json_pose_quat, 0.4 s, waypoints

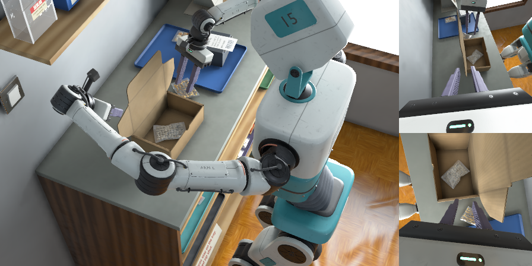R 500 -119 972, 16 27 -95, 95 -29 8, 43. L 561 209 1132, 0 -63 -78, -100 0 0, 34. Base. Camera -165 1031 2309, 30 -56 -77, -89 -46 -1
{"right": {"position": [0.500, -0.119, 0.972], "rotation": [0.061, -0.789, -0.593, -0.148], "gripper": 0.043}, "left": {"position": [0.561, 0.209, 1.132], "rotation": [0.237, 0.666, -0.667, 0.236], "gripper": 0.034}, "base": [0.000, 0.000, 0.000]}

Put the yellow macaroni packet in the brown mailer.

{"right": {"position": [0.497, -0.180, 0.969], "rotation": [0.081, -0.624, -0.770, -0.107], "gripper": 0.054}, "left": {"position": [0.561, 0.209, 1.131]}}
